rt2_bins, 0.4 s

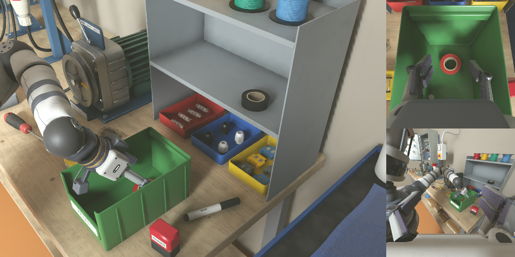R 288 -82 359, -8 99 -7, 99 9 5, 120. L 412 355 79, 43 42 -80, 71 -71 0, 80. Camera 559 -236 677, -4 79 -62, 100 5 0

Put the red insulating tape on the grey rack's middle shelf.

0 128 128 128 128 128 128 0 134 134 101 128 128 128 85
